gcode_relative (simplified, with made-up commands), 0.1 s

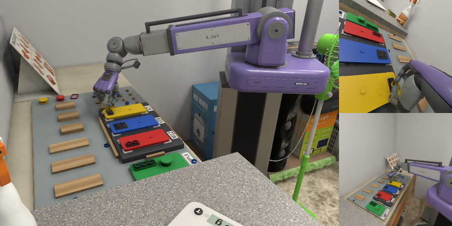R 155 -569 62, -1 0 -100, 97 -26 -1, 0, tips 18 35 104, 19 59 104, 7 33 72, -8 29 66, -17 31 59. Base. Camera 1094 -257 526, -89 -8 -45, -9 100 0

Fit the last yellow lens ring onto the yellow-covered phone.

G91 G1 X2.6 Y-0.5 Z-4.1
